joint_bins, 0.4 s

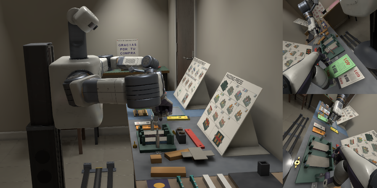R joints 103 55 -101 138 83 -49 20, 366 -77 908, -1 0 -100, 39 92 0, 34, tips 15 13 109, 15 81 111, 6 43 74, -10 40 66, -22 39 59. L joints 91 82 -87 127 118 -65 -46, 367 240 910, -1 0 -100, -7 100 0, 45, tips 15 -16 124, 23 -76 125, 6 -76 125, -10 -41 57, -21 -41 52. Torso joints 589. Base. Camera 213 -1449 1328, 6 98 -21, 100 -7 -3

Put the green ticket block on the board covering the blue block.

129 144 126 127 100 115 175 90 128 128 128 128 128 128 128 128 128 128 128 128 128 128 128 150 72 111 134 107 153 188 81 128 128 128 128 128 128 128 128 128 128 128 128 128 128 128 128 128 128 128
